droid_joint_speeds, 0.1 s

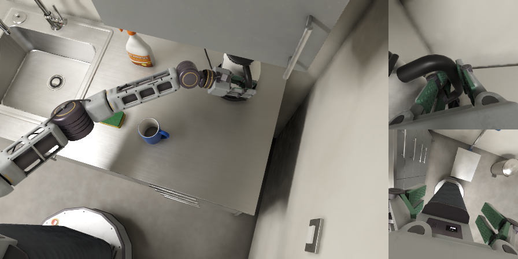R joints 137 24 -91 103 -44 97 -98, 352 23 1322, 0 0 -100, 0 -100 0, 112. L joints 41 66 -17 44 93 -35 -38, 683 882 1055, 88 23 -41, 25 -97 0, 23. Torso joints 365. Camera 689 384 2035, -14 29 -95, 95 30 -5

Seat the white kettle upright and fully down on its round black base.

[0.00, -0.01, 0.00, -0.01, 0.00, 0.00, 0.00, 0.00, 0.09, -0.01, -0.22, 0.07, -0.42, 0.22, 0.67, 1.00, 0.000]
